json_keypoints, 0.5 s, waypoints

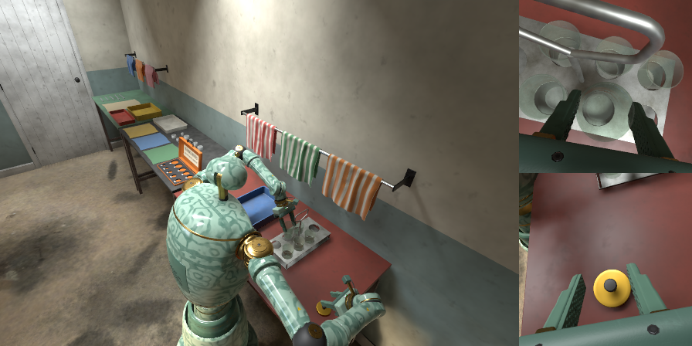R 304 -439 89, 0 71 -71, 100 0 0, 50. L 434 -76 127, 1 -49 -87, -100 -4 0, 57. Base. Camera -307 -724 1084, 53 64 -55, 78 -63 2
{"right": {"points": [304.4, -524.3, 173.8, 269.1, -439.5, 89.0, 338.9, -439.4, 88.8]}, "left": {"points": [432.4, -17.8, 231.9, 395.6, -77.7, 127.3, 472.8, -75.0, 127.0]}, "base": [0.0, 0.0, 0.000]}

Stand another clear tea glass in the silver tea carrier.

{"right": {"points": [304.3, -524.0, 174.0, 268.9, -439.3, 89.2, 338.8, -439.2, 88.9]}, "left": {"points": [433.1, -18.3, 223.5, 398.4, -78.3, 118.9, 471.7, -75.4, 118.7]}, "base": [0.2, 0.0, 0.000]}
